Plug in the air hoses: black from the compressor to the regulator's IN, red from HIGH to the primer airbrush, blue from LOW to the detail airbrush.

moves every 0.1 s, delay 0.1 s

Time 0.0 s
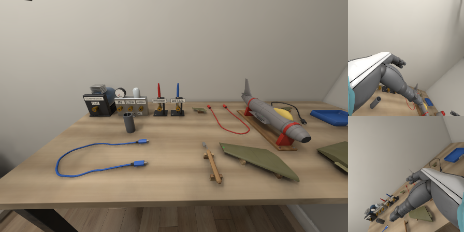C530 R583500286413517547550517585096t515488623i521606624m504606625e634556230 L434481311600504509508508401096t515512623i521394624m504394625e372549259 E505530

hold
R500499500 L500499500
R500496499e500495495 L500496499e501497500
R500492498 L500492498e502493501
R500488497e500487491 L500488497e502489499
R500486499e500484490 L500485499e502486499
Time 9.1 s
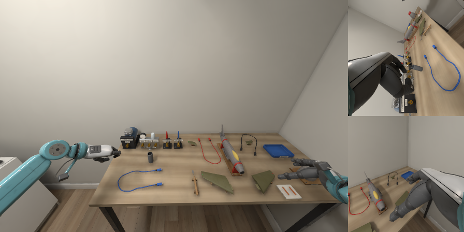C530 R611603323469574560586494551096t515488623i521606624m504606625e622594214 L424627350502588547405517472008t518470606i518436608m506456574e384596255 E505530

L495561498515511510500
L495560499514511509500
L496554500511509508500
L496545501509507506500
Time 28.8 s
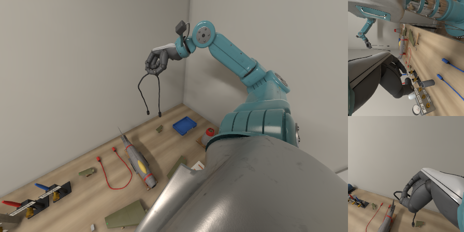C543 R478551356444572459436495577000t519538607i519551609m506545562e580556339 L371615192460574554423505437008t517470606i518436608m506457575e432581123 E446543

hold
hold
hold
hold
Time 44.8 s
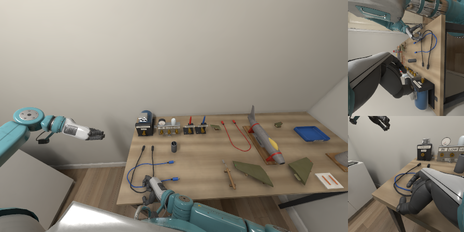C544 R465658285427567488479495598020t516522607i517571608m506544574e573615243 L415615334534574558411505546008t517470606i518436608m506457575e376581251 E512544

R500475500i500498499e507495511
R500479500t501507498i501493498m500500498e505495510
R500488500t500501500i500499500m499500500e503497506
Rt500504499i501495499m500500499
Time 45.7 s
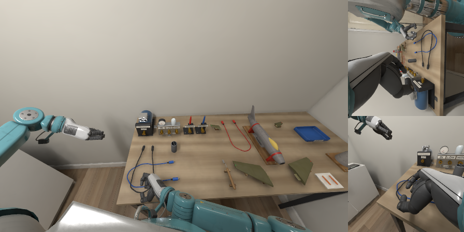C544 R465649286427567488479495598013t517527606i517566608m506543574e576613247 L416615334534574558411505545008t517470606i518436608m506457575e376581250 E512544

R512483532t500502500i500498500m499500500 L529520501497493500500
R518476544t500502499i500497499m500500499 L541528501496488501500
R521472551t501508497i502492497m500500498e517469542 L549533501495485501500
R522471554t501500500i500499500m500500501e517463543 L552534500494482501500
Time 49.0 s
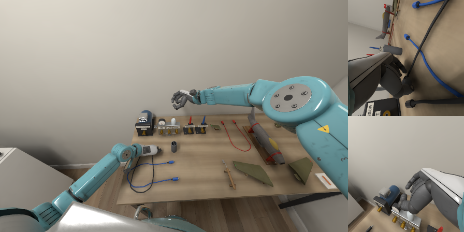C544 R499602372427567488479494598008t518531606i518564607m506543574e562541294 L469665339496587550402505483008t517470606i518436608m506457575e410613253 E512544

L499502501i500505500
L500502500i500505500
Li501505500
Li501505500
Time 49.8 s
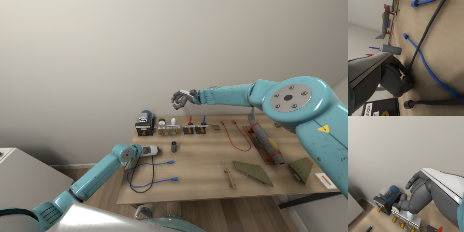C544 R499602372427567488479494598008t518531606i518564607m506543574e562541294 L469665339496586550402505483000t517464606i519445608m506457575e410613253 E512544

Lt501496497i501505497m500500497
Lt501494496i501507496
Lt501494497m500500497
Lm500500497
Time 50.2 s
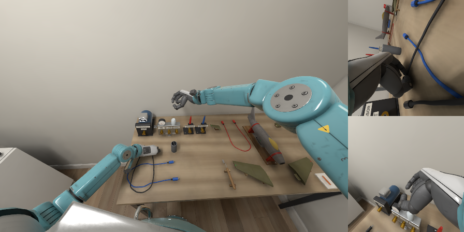C544 R499602372426567488479494598008t518531606i518564607m506543574e562541294 L469665339496586550402505483000t518463605i519446607m506457572e410613253 E512544

L499499500m500500497
L499492502m500500497
L501483507t500495498i501505498m500500497
L504476514500501500500t500497499i501503499m500500497
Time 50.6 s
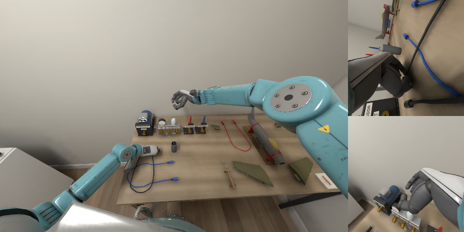C544 R499602372427567488479494598008t518531606i518564607m506543574e563541294 L469663339496587550402505483000t518463606i519446607m506456568e410612254 E512544

L509476519500502500500t500498499m500500497
L515483523500503500500m500499498
L521492521500503500500t500497499
L524498514
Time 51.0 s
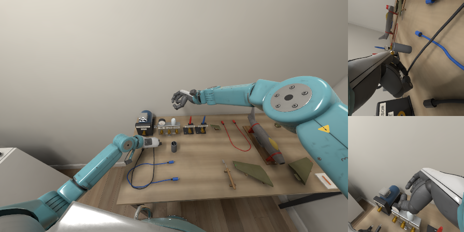C544 R499602372427567488479494598008t518531606i518564607m506543574e563541294 L473655348497587550401505486000t518464606i519446608m506456565e414612264 E512544

L522501507e520505508
L517502504e516504504
L511502503e510502503
Le504501502
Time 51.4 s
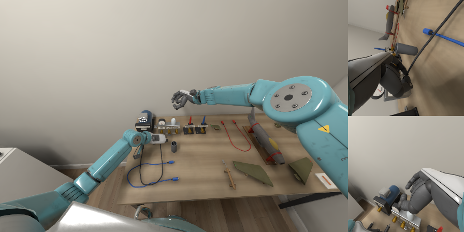C544 R499602372427567488479494598008t518531606i518564607m506543574e562541294 L481655351498587550401505487000t518464606i519446608m506456565e420613267 E512544

L501500500
L500500500500501500500
L500500500
hold
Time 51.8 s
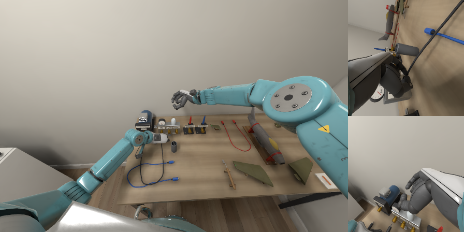C544 R499602372427567488479494598008t518531606i518564607m506543574e563541294 L482655351498587550401505488000t518464606i519446608m506456565e420613267 E512544

hold
L500499502500502500500
L500498505500504500500
L499498506m500500501
L500499506
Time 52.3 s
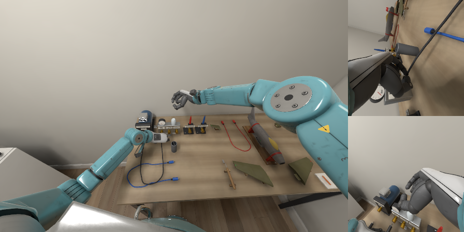C544 R499602372427567488479494598008t518531606i518564607m506543574e563541294 L482655353500586550400505491000t518464606i519446608m506456565e420612270 E512544

L500500505
L500500506
hold
L499499504501500500500i500504498
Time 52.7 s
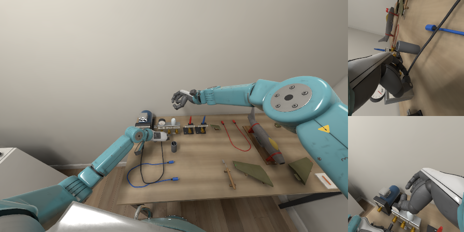C544 R499602372427567488479494598008t518531606i518564607m506543574e563541294 L482655354500587550400505492000t518464606i520446608m506456566e420612271 E512544

Lt500496498m500500499
Lt500495498i500505497m500500498
Lt500494498i501506497
L499500504500501500500t501491496i502509495
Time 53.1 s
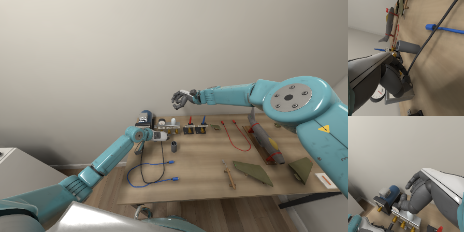C544 R499602372427567488479494598008t518531606i518564607m506543574e562541294 L482655354500586550400505492000t518464606i519446608m506455564e420612271 E512544

L498500507500503500500t501486493i503513492
L497499509500505500500t502485491i503515490
L497498511501505500500t501485491
L496498513501505500500t501485492m500499499
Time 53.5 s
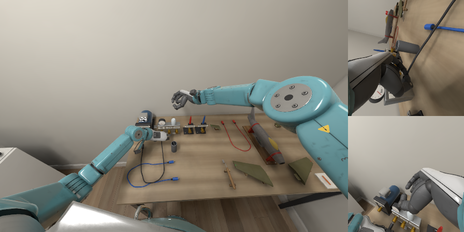C544 R499602372427567488479494598008t518531606i518564607m506543574e562541294 L482655355503587549400505497000t519463605i519447607m506456564e420610274 E512544

L496498513501505500500i503514491
L496498515502504500500
L497497516502503500500
L497496517501503500500
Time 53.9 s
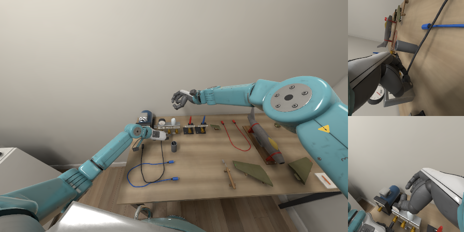C544 R499602372427567489479494598008t518531606i518564607m506543574e563541295 L482656357506587549400505505000t519462605i519447607m506455563e419609277 E512544

hold
L498498511
L499498506
L500499502
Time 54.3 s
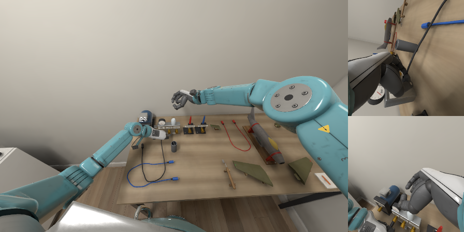C544 R499602372427567489479494598008t518531606i518564607m506543574e562541295 L482655357508587549400505507000t519462604i519447607m506455563e419609278 E512544

L501499499
L501499498
L501500498
hold
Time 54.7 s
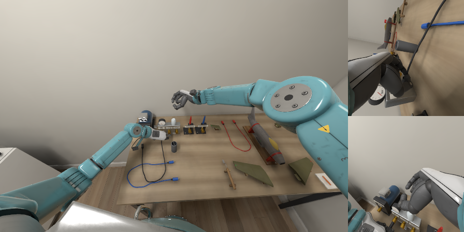C544 R499602372427567488479494598008t518531606i518564607m506543574e563541294 L482655356508586550400505507000t519463605i519447608m506455563e419609276 E512544

hold
R507499498501505497500 L501500498t501486492i503513491
R513498495503512493500e529482497 L501500497t500493496i502506495m500502503
R518496491506518489500 L501500496t499502500i500495499m500503506
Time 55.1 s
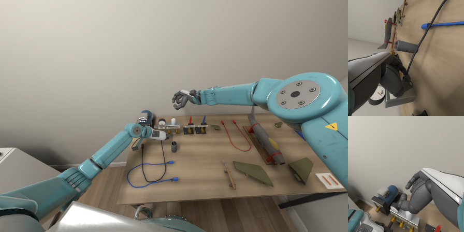C544 R502602371429570495487494599008t518531606i518564607m506543574e568537293 L482655356508586550400505507000t519463605i519447608m506455563e419609276 E512544

R520494488507521485500 L501498495t498507503i498490500m500501509
R524493488505519481500e534495491 L501490492t498507501i497489500m500499507
R526494489503515480500e520493494 L499480491501500500500t499507501i498493501m500499506
R528496490499509481500e512486494 L493476489503497500500t500502499m500500502e493501496
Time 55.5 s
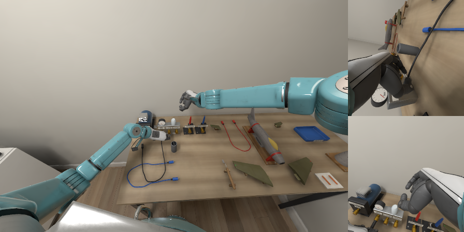C544 R512600368450585518511485598008t518531606i518564607m506543574e583535290 L482651353508586550400505507009t517470607i518436608m506456573e416609275 E512544

R530496491496503483500e510485493 L484477486505494500500m500500502
R532496491494497484500e511484493 L469484482508490500500i500501500
R534498490494493486500e513483491 L458493479511487501500
R535499489496491488500e516483489 L455506480513486501500
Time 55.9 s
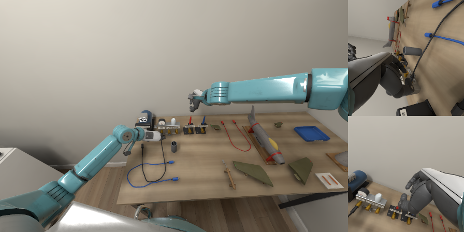C544 R526599363470595512506489599008t518531606i518564607m506543574e588528287 L471644347500580560400504494009t517470606i518436608m507456574e407609261 E512544

R536502488498490490500e522490487 L458518481512487501500
R538502489500490491500e527498486 L465524486510489501500
R540505488501491490500e528502485 L474526491508492501500
R540507487503493488500e529507484 L484524497505495501500
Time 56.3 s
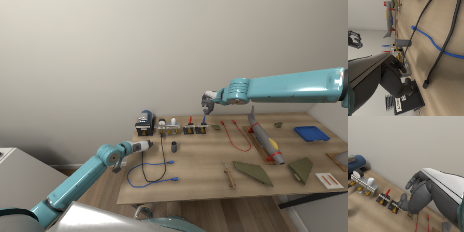C544 R542600358483598508491490599008t518531606i518564607m506543574e598526281 L455652341489571570402505479009t517470606i518436608m507456574e402609243 E512544

R540509487504494486500 L492520501
R540512486504495484500 L497511501
R541515486504497482500e522510485
R542518486504499481500
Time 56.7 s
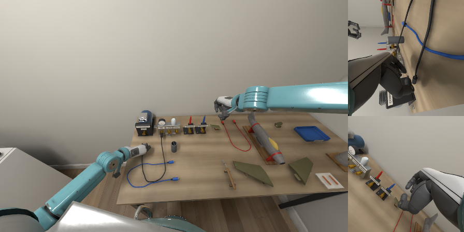C544 R560605353505599514481487597008t518531606i518564607m506543574e609529274 L453657341487569571403505478009t517470606i518436608m507456574e403609242 E512544

R543521486503499481500e519518487 L500500500
R544524485502500481500e517517488
R544526485501501482500e516523487
R546529485500501483500e516522485 L500500500
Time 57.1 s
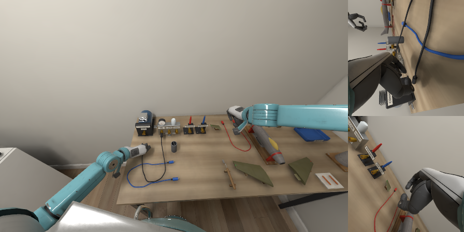C544 R579614347531594517478489597008t518531606i518564607m506543574e616537269 L453657341487569571403505478009t517470606i518436608m507456574e403609242 E512544

R547531485500501486500e516525483
R549533485499501489500e516525481
R546533485499501492500
R529519491500500495500
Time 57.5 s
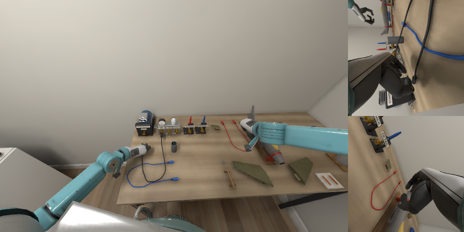C544 R600627340546587516478494597008t518531606i518564607m506543574e623547261 L453657341487569571403505478009t517470606i518436608m507456574e402609242 E512544

R511507496
hold
hold
hold
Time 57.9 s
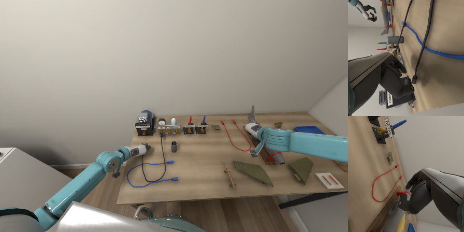C544 R603629339548586516477494597008t518531606i518564607m506543574e624548260 L453657341487569571403505478009t517470606i518436608m507456574e403609242 E512544

hold
L500504502
L500508504
L500510505
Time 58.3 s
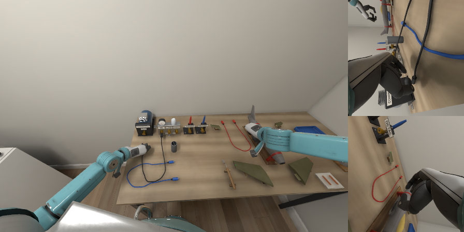C544 R603629339548586516477494597008t518531606i518564607m506543574e624548260 L453659342487569571403505478009t517470606i518436608m507456574e403609243 E512544

L500510504
L499510503
L499510502
L500509501
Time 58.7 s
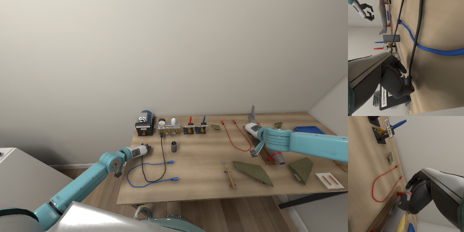C544 R603629339548586516477494597008t518531606i518564607m506543574e623548260 L453663343487569571403505478009t517470606i518436608m507456574e403609245 E512544

L500507501500501500500t500498500i500503500
L501504500t500495500i500505500
L500502500
Li501505500
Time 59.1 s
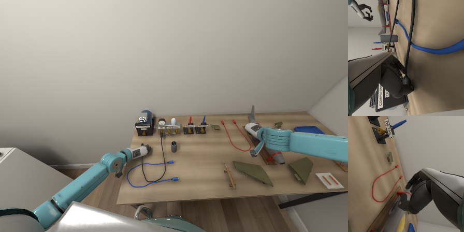C544 R603629339548586516477494597008t518531606i518564607m506543574e623548260 L453664344488569571402505479003t517467606i518440608m507456574e403609246 E512544

Li501505500
Lt501498500i501505500
Lt501498500i501505500
Lt500497500i500505500
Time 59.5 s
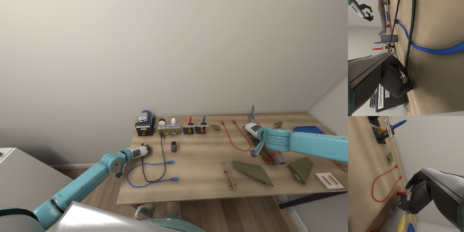C544 R603629339548586516477494597008t518531606i518564607m506543574e623548260 L453664344488569571402505479000t517464606i519444608m507456574e402609246 E512544

Lt500502500i500501500
Lt500498499i500503498m500500499
Lt501495497i501506496m500500497
Lt501493497i501507496
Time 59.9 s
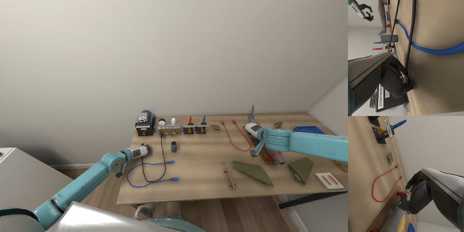C544 R603629339548586516477494597008t518531606i518564607m506543574e623548260 L453664344488569571402505479000t517464606i519445608m507456573e402609246 E512544

Lm500500497
Lm500500497
L499499499m500500497
L499492499m500500497
L499484499500503500500t501495497i501506497m500500497
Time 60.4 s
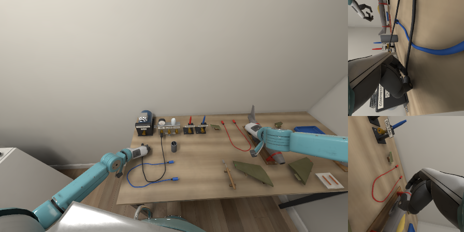C544 R603629339548586516477494597008t518531606i518564607m506543574e623548260 L453664343488569571402505478000t517464606i519445608m507456569e402609246 E512544

R500500500 L500478499500507500500t501497498i501504498m500500497
L501480500500509500500m500500497
L503485503500508500500
L504491508500507500500t500497499
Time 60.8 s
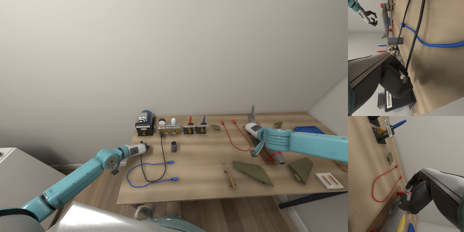C544 R603629339548586516477494597008t518531606i518564607m506543574e623548260 L453656343495569572401505488000t518465606i519446608m507456565e394603251 E512544

L503496513500506500500
L500500516500504500500
L499501514
L499500509
